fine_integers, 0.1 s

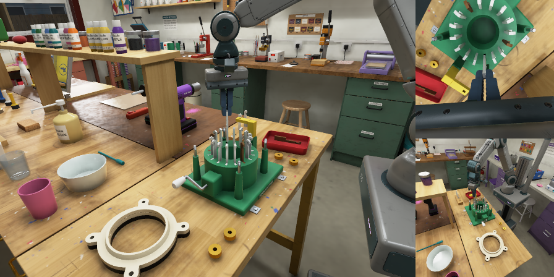R 557 17 1066, -1 0 -100, 85 53 -1, 4. Camera 316 643 1312, 39 -80 -44, -91 -42 -4
55654,1736,106558,-15213,-27449,87,398

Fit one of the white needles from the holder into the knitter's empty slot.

55760,1744,106351,-15206,-27448,89,0
